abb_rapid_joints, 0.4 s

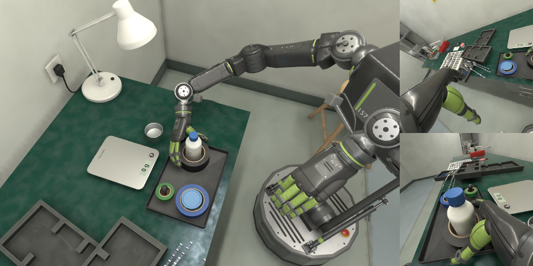R joints 46 48 -49 57 122 -62 -25, 542 -276 39, -26 67 -69, 93 37 1, 96, tips 16 -23 117, 21 120 115, 4 116 119, -13 117 116, -28 114 95. L joints 115 33 -84 110 -99 93 -103, 458 78 360, 0 0 -100, -100 0 0, 96, tips 15 12 123, 21 -106 124, 4 -106 125, -13 -107 122, -28 -104 102. Torso joints 366. Camera 780 202 955, -27 -49 -83, -90 44 3
T_ROB_R: MoveAbsJ [46.1,47.6,-49.3,56.9,121.6,-62.2,-24.9], vmax, fine, tool0;
T_ROB_R: g_MoveTo 96.0;
T_ROB_R: Set_thumb [16.0,-23.4,116.9];
T_ROB_R: Set_index [20.9,120.0,115.5];
T_ROB_R: Set_middle [3.8,116.1,119.2];
T_ROB_R: Set_ring [-12.8,116.9,116.0];
T_ROB_R: Set_little [-28.2,113.8,95.4];
T_ROB_L: MoveAbsJ [115.1,32.8,-83.7,110.4,-99.4,93.3,-103.3], vmax, fine, tool0;
T_ROB_L: g_MoveTo 96.0;
T_ROB_L: Set_thumb [15.0,12.0,123.1];
T_ROB_L: Set_index [21.1,-105.7,124.2];
T_ROB_L: Set_middle [4.0,-106.2,125.3];
T_ROB_L: Set_ring [-12.6,-106.9,121.5];
T_ROB_L: Set_little [-28.2,-104.4,102.2];
Set_torso [366.4];

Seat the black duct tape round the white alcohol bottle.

T_ROB_R: MoveAbsJ [46.6,47.0,-49.4,56.0,121.4,-62.4,-25.1], vmax, fine, tool0;
T_ROB_R: Set_thumb [16.1,-22.8,117.2];
T_ROB_R: Set_index [20.9,115.2,118.0];
T_ROB_R: Set_middle [3.8,115.6,119.5];
T_ROB_R: Set_ring [-12.7,116.9,116.0];
T_ROB_R: Set_little [-28.2,112.8,95.4];
